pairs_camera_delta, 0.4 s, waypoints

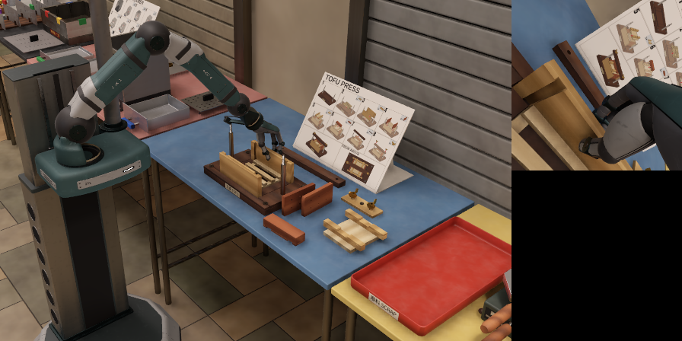R 53 -54 2173, 16 94 31, 76 -31 57, 12, tips 15 32 125, 21 59 126, 3 59 125. Base. Camera 1965, -1 -86 -51

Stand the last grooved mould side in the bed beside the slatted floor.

position x=+0 y=+0 z=+0 rotation rx=+0.2 ry=-0.2 rz=+0.0 grip=+17 thumb thumb_x=+0 thumb_y=-8 thumb_z=+0 index index_x=+0 index_y=+9 index_z=+0 middle middle_x=+0 middle_y=+9 middle_z=+0 | base forward=-1 left=+0 turn_left=+0.0
